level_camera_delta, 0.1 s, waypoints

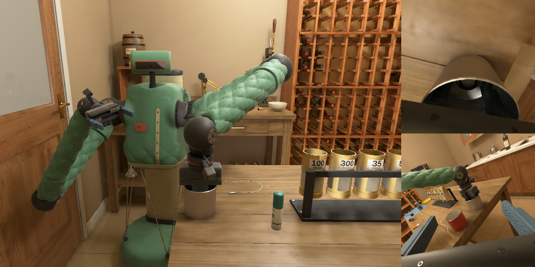R -291 189 923, 72 10 -69, -69 23 -68, 110. L 0 382 680, 0 100 1, -100 0 -2, 45. Camera 1259, 0 25 97, 100 0 0

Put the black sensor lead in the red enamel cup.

R500500500500500500500 L500500500499500500465
